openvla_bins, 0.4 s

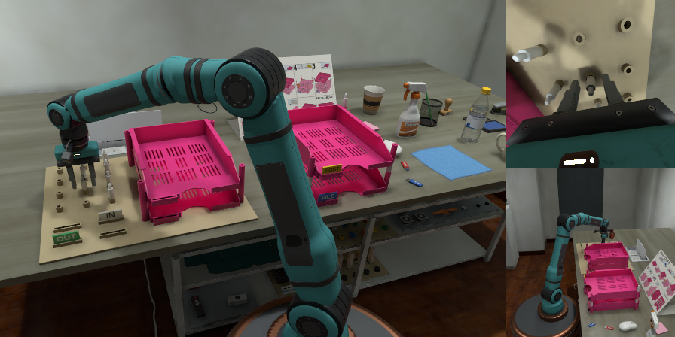R -494 41 1221, -3 86 52, -94 15 -30, 42. Camera 734, 4 -85 -52

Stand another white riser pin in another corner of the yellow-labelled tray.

128 129 128 129 128 128 4
